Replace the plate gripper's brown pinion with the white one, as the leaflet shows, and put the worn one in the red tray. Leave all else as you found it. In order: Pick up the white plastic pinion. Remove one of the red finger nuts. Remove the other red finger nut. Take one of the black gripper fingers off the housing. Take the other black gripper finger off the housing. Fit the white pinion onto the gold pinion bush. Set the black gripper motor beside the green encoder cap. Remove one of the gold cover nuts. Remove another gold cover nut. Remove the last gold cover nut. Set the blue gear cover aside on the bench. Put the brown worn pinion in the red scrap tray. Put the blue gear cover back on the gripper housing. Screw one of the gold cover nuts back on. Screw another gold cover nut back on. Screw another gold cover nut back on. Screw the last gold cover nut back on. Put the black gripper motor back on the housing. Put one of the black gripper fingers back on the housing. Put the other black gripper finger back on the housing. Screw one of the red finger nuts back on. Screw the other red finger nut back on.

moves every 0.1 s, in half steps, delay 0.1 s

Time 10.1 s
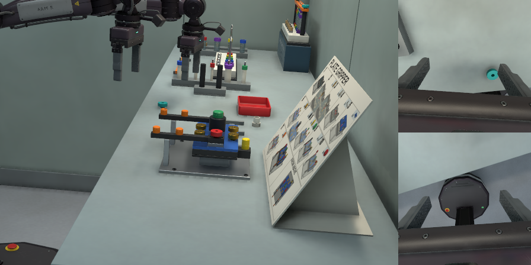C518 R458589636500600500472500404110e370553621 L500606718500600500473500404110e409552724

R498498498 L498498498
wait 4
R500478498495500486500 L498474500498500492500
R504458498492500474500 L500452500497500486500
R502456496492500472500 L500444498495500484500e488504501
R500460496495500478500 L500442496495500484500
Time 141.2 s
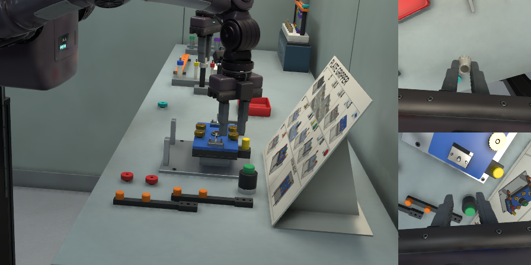C518 R524601564500600500591500541036e458518529 L509586683500600500452500412017e451508729

R460498553502600500500e499486510
R460498553500602500500e503494510
R462500553502602500500e505494514
R460506551502600500500e507500513
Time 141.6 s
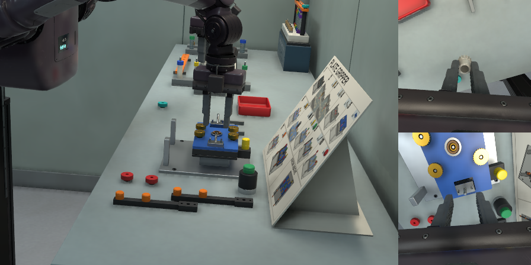C518 R515600576501600499594499466036e458516530 L509586683500600500452500412017e451508729

R464516545500602500500e509498517
R473534534502604500500e511500519
R480544521502594500500e513518509
R489542509502568500500e516530501
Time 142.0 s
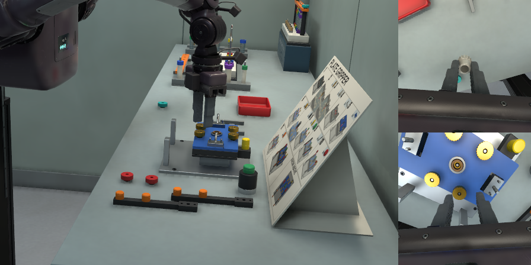C518 R508605586501600500543499410036e459515533 L509586683500600500452500412017e451508729

R496530500502542500500
R498514498
R498502498500504500500
hold
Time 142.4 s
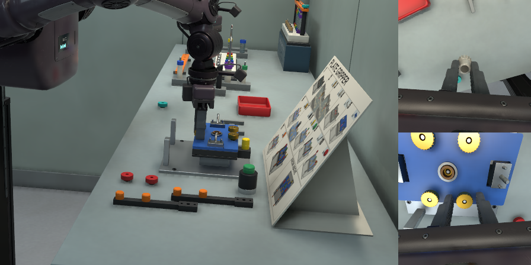C518 R507612587500600500509500400036e461519533 L509586683500600500452500412017e452508729

hold
R498498500500500500464
hold
hold
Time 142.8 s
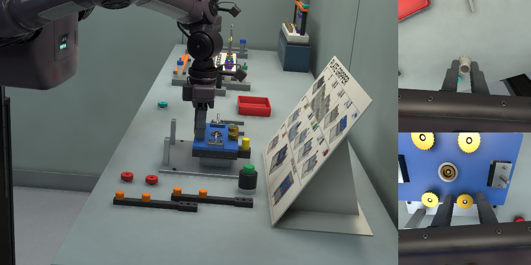C518 R507611587500600500509500400036e461519533 L509586683500600500452500412017e451508729

hold
hold
hold
R496498500500478500500
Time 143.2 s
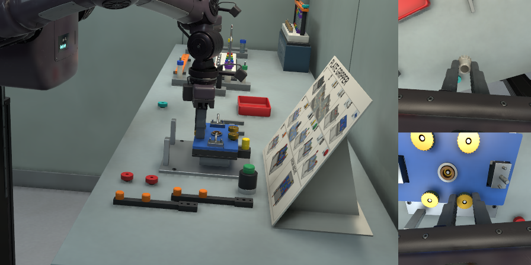C518 R507611587500600500508500400024e461519533 L509586683500600500452500412017e452508729

R496498500502434500500
R496498500502402500500e495480512
R498498500500392500500
R498498500500390500500
